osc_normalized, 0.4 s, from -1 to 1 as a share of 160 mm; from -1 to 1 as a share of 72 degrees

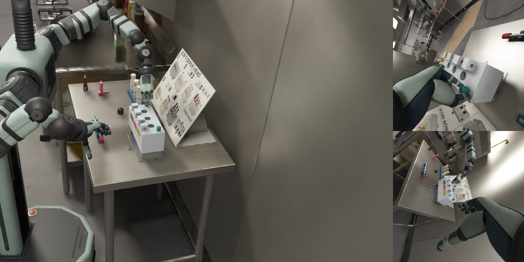R 344 -383 1133, 33 16 -93, 31 91 27, 81, tips 13 -10 103, 18 89 104, 3 90 105, -11 90 102. L 492 96 1009, 18 1 -98, -2 100 1, 8, tips 13 -24 104, 13 -51 106, 6 -38 53, -8 -36 47. Base. Camera 501 -1496 1954, 11 82 -56, 99 -6 10

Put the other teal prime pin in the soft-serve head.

[0.000, 0.000, 0.000, 0.000, 0.000, 0.000, -1.00, 0.000, 0.000, 0.000, 0.000, 0.000, 0.000, 0.000, 0.000, 0.000, 0.000, 0.000, 0.000, -0.013, 0.004, 0.121, 0.000, 0.000, 0.003, 0.57, -0.002, 0.040, 0.001, -0.008, -0.062, 0.000, 0.000, 0.007, 0.032, 0.000, 0.010, 0.036, 0.000, 0.000, 0.000]
